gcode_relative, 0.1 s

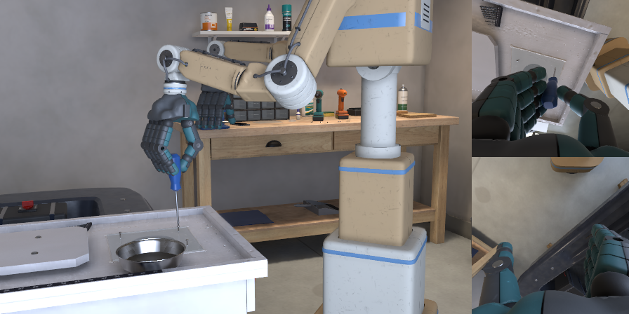R 662 -242 236, 0 0 -100, 0 100 0, 156, tips 0 -96 181, 43 93 184, 14 93 184, -14 93 184, -43 93 184. L 439 404 186, 1 8 -100, -50 -86 -7, 19, tips 0 26 178, 43 -19 184, 14 -19 184, -14 -19 184, -43 -19 184. Camera -326 1503 415, 46 -87 -16, -89 -47 -2

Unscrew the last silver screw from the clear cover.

T2 G91 G1 X0.6 Y-0.9 Z0.0 A0.0 B-0.3 C-12.0 S4.5
